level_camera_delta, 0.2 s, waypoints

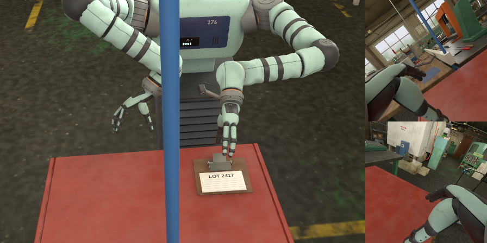R -135 761 915, -2 90 -44, -99 -7 -10, 81, tips 13 -10 103, 17 86 105, 4 90 106. L 107 734 813, -18 89 -43, -13 41 90, 81, tips 13 10 103, 18 -89 104, 3 -90 105. Camera 909, 0 63 78, 100 0 0

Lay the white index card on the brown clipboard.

R500500500500500500500t500500500i500504498m500499500 L499497498497500501500t500500500i500500500m500500500
